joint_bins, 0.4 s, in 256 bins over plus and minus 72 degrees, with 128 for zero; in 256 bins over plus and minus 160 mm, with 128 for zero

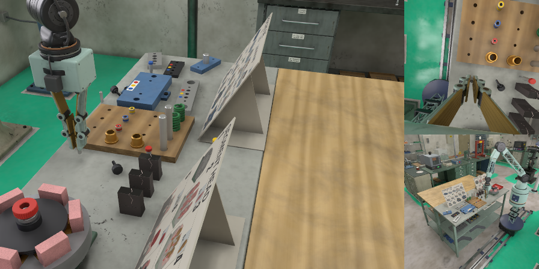R joints 37 41 128 0 10 -37, 504 -352 918, 0 0 -100, 1 -100 0, 8. Torso joints 225. Base. Camera -253 -853 1515, 81 18 -56, 23 -97 2

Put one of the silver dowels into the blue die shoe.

122 126 112 128 145 135 0 128 128 128 128
